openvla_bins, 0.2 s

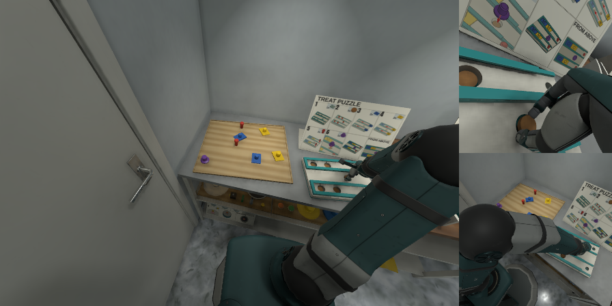R 578 113 740, 0 65 76, 74 -51 43, 11, tips 16 28 124, 16 64 125, 6 45 63. Base. Camera 678, 0 -65 -76

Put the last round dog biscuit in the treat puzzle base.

128 128 128 128 128 128 34 128 122 129 128 134 129 128 128 128 128 128 128
